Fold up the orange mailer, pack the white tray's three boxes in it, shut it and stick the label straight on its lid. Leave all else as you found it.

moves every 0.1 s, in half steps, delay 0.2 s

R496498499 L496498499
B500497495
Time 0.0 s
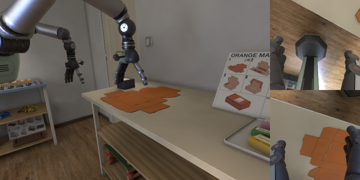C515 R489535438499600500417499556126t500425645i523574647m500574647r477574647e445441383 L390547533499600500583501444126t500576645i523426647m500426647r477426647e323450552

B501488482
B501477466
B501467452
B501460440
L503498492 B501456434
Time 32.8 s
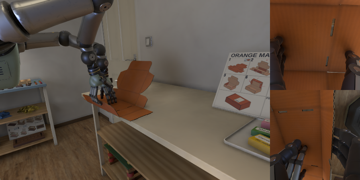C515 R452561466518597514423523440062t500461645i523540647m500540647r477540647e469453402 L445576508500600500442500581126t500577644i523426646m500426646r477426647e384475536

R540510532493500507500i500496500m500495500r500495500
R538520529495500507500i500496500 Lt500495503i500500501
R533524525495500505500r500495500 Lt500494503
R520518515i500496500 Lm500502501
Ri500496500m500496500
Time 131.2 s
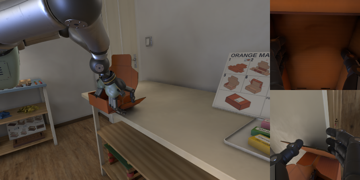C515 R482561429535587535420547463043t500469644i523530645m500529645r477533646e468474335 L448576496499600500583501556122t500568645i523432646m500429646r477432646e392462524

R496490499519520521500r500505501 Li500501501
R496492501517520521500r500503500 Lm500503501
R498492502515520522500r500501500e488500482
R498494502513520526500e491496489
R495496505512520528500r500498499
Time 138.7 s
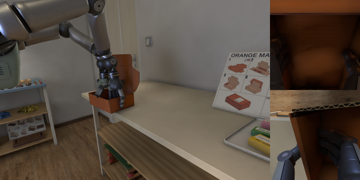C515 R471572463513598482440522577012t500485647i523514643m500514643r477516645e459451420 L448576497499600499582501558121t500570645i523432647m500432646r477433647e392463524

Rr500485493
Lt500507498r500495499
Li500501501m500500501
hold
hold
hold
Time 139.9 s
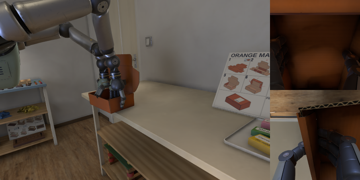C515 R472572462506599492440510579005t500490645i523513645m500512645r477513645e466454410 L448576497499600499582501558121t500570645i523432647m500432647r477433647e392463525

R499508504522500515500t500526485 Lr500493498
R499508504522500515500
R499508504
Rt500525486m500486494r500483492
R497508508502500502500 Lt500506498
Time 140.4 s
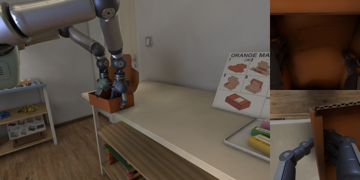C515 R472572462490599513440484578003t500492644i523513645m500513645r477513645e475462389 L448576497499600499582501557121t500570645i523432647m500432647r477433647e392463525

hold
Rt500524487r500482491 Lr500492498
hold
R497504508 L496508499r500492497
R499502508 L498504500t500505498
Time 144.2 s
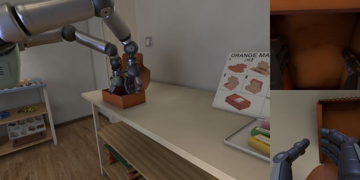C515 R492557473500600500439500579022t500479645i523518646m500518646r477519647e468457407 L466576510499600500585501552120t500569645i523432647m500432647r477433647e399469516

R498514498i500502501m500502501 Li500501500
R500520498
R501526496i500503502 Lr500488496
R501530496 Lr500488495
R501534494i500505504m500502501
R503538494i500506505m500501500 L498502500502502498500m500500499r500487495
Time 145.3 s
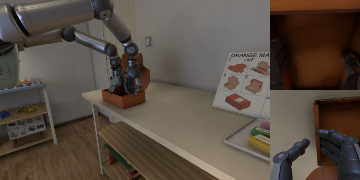C515 R491558475498600501439498580023t500479645i523513641m500519647r477519647e468459409 L466576510499600499585501552120t500570645i523433647m500433646r477433647e399470515

R506502489i500514510 Lm500501500
R503504494i500515508
Ri500513505 Li500500499r500486494
hold
R498512498i500512503
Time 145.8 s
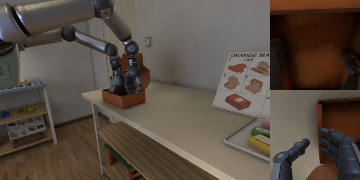C515 R492556473498600500440499580022t500479645i523518649m500519647r477519647e468458408 L466576510499600500585501552120t500569645i523432647m500432647r477433647e399469516

Ri500512502
R498512500
R498504500
R498498500i500511502
R498492500i500496498 Lr500486494
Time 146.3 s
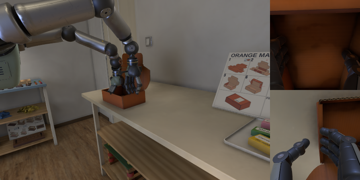C515 R492557473499600500439499579022t500479645i523524650m500519647r477519647e468457408 L466576510499600500585501552120t500569645i523432646m500432646r477432647e399469516

Ri500491496
Lt500509497
R498500498i500494498
R498504498
R498508500 Lr500485495
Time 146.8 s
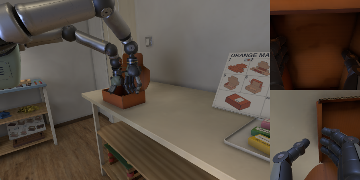C515 R492556473500600500439500579022t500479645i523522648m500519647r477519647e468457407 L466576510500600500586501551120t500569645i523432646m500432646r477432647e399469516

R498514500
R498518500 Lm500501501
R498526498 Lr500486494
R501532496i500502501m500502501 Lm500501500
R501538494m500504502 Lr500485494
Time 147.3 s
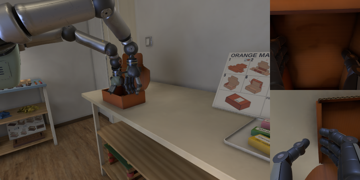C515 R492557474500600501439499580021t500479645i523518646m500517646r477519647e469458407 L466576510500600499586501551120t500569645i523432646m500432646r477432647e399469516

R503542492
Ri500505504m500506503
R503540490i500507505m500508505
Ri500508506m500509505
R503536490i500509506m500510506 Lr500484493
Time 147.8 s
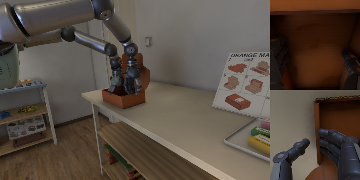C515 R491558475499600502439498579018t500479645i523515643m500514643r477519647e469459408 L466576510500600499586501552120t500569645i523432646m500432646r477433647e399470516

R504518488i500510507m500511506
R503500490i500511507m500512506
R501500494m500511505
Ri500508504m500501501
Ri500503501m500495498 Lt500510496i500500501
Ri500496498m500493497
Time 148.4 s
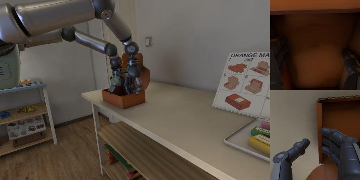C515 R492558474499600501439499580029t500479645i523524649m500525649r477520647e469459408 L466576510500600500586500552119t500568645i523432646m500432646r477432646e399469516

R498494498i500494497 Lt500504498i500504500m500503500r500494497
R498468498t500496500i500498497m500501499r500503500 Lt500497499i500507500m500506500r500504499
R497442492t500493500i500504498m500506499r500507500e490464497 Lt500493500i500510500m500509500r500508500
R487448462500508500500t500490500i500509499m500510500r500510500 L496500499t500490500i500507501m500507501
R480468427500518500500t500488500i500511500m500511500r500512500 L496498499i500507501m500507501r500507501
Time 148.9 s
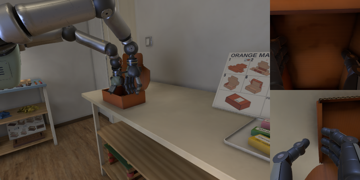C515 R492555473500600500439500580025t500479645i523521648m500521647r477520647e469457407 L467576510500600500586500551117t500568645i523433646m500433646r477433646e399469516

R478482408500522500500t500487500i500512500m500511500r500512500 Lt500496501i500502501m500502501r500502501
R478484408500522500500t500487500i500512500m500512500r500512500 L498492498t500493502i500508501m500508501r500507501
R476484408500522502500t500487500i500512500m500512500r500512500 L496462499t500480502i500515501m500515501r500514501
R476482410498520502500t500487500i500512500m500512500r500512500e503490416 L496428501t500469500i500520501m500520501r500519501
R476482410498520500500t500487500i500512500m500512500r500512500e497490415 L496412501t500471498i500517500m500517500r500517500
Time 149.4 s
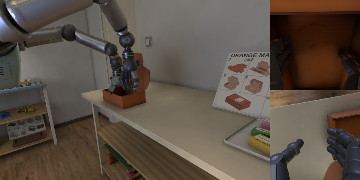C515 R488546455501600501452500588054t500464645i523535647m500535647r477535647e472450386 L466575510499600500586500551101t500560646i523441647m500441647r477441647e399468516

R474482408500522500500t500487499i500512499m500512499r500512499e493496414 L492414499t500513498i500492499m500492499r500493499
R476484408500522502500t500487499i500512499m500512499r500512499 L479424503t500518498i500490499m500489499r500490499
R478482408500522502500t500486499i500512499m500512499r500512499 L463436507t500522498i500486499m500486499r500486499
R476484410498522500500t500488500i500512500m500512500r500512500 L436452514500498500500t500511498
R477484418498520500500t500487500i500512500m500512500r500512500e478504424 L413466518
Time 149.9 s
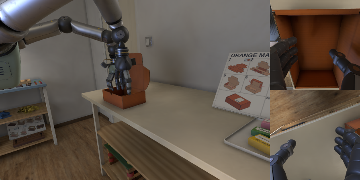C515 R482542430500600501470499596089t500446645i523553647m500553647r477553647e471448360 L465554510500600500586500551078t500547647i523451647m500451647r477451647e394455518

R483488449t500487500i500509500r500512500e484498457 L400472521500498502500r500499500
Rt500490501i500510500m500510500r500507501 L401474519500496502500
Rt500495501r500506500 L403474519
Rt500496500 L404474521e419476544
L403474519498498500500e416478537
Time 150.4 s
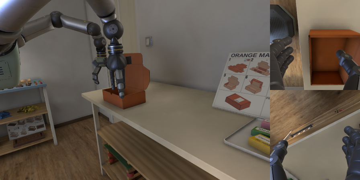C515 R477539413500600501483500599126t500427645i523572647m500571646r477572647e466450343 L440544514500600501584499554095t500557645i523444646m500444647r477444647e371444536

L401474517
L399472519500498502500
L403472519
L405474519500498502500
L409476518500496502500
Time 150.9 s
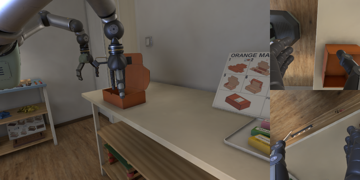C515 R478539413500600500483500599126t500424645i523574647m500574646r477574646e466450343 L416537519501600500584499555095t500557645i523444646m500444647r477444647e350440545

L442484510
hold
hold
R502500498500502500500 L502500498
hold
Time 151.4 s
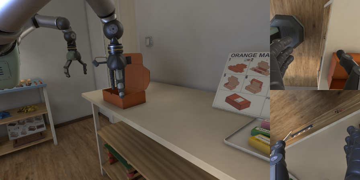C515 R477539414500600500483500599126t500424645i523574647m500574646r477574646e466450343 L398532522500600500583500556095t500557645i523444646m500444647r477444647e333441549

R496498499
hold
hold
R498498498 L498498500
R496498497 L498496500
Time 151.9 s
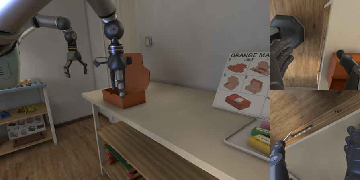C515 R478539414500600500484500599126t500424645i523574647m500574646r477574646e466450344 L398533522499600500583500556095t500557645i523444646m500444647r477444647e333441549

R496498497
hold
hold
hold
B502496501
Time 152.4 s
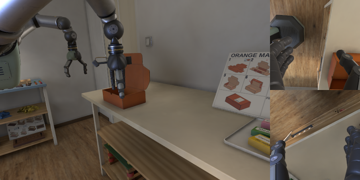C515 R477539413500600500484500599126t500424645i523574647m500574646r477574646e466450343 L398532522499600500583501556095t500557645i523444646m500444647r477444647e333441549

B506487502
B510478502
B514469502
B517461503
B521454504
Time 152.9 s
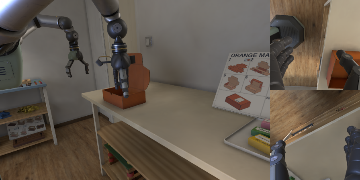C515 R485539410500600500483500599126t500424645i523574647m500574646r477574646e475450339 L405532518500600500582500557095t500557645i523444646m500444647r477444647e340441544

B523449504
B525444504
B526441505
L501498496 B527440505
B528438505
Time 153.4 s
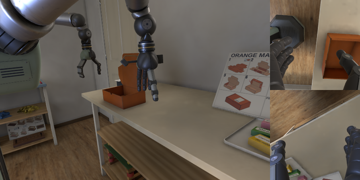C515 R509539397500600500482500598126t500424645i523574647m500574646r477574646e497450328 L428532504500600500581501558095t500557645i523444646m500444647r477444647e359441531

B528438505
B527441505
B525445505
B523450504
B519456504
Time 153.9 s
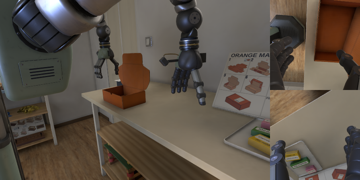C515 R542539381500600500480500598126t500424645i523574647m500574646r477574646e530450312 L458532487499600500580501560095t500557645i523444646m500444647r477444647e388441513

B516463503
B513470503
B510479502
B505488501
hold
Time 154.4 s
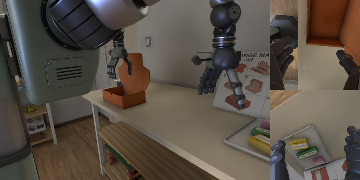C515 R561539371500600500479500598126t500424645i523574647m500574646r477574646e552450301 L477532476499600500580501561095t500557645i523444646m500444647r477444647e408441500

hold
hold
hold
hold
hold
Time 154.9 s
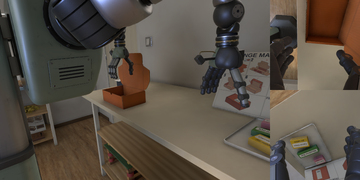C515 R562539371500600500479500598126t500424645i523574647m500574646r477574646e555450300 L477532476500600500579500561095t500557645i523444646m500444647r477444647e411441498

hold
hold
hold
hold
R541508512500492500500t500503500i500497500m500497500r500497500
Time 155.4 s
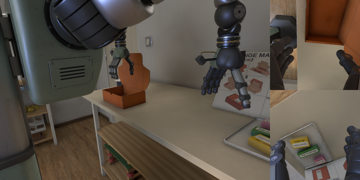C515 R563539371500600500479500598126t500424645i523574647m500574646r477574646e555450300 L478532475499600500579501561095t500557645i523444646m500444647r477444647e411441498

R582518523500482500500t500507500i500493500m500493500r500493500
R597522527500478500500t500510500i500491500m500491500r500490500
R597522527500480498500t500511500i500490500m500490500r500490500e514500558
R595520527500480498500t500509500i500490500m500490500r500490500
R594518525500480498500t500508500i500489500m500489500r500489500
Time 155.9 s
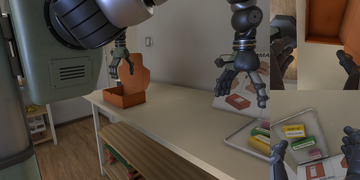C515 R583544376499600500465500594113t500433646i523565647m500564647r477564647e558451310 L478532476499600500579501561095t500557645i523444646m500444647r477444647e411441498

R594518525500480498500t500506500i500489500m500489500r500489500
R593520527500480498500t500506499i500489500m500489500r500489500
R595520529500478498500t500506499i500489500m500489500r500489500
R587518526500480498500t500507499i500490500m500490500r500495500
R552510515500488498500t500508500i500496500m500495500r500495500
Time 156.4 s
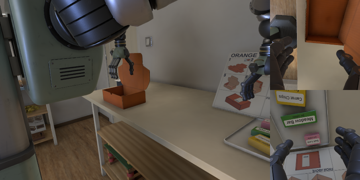C515 R607549383499600500449499586090t500442646i523550647m500550647r477550647e561454326 L478532475499600500579500561095t500557645i523444646m500444647r477444647e411441498

Rt500509500i500496500m500497500r500496500
R498496498t500504500i500500499r500499500
Rt500506500i500494500m500494500r500496500
Rt500500499i500499500m500499500r500499500
R498510500t500503500
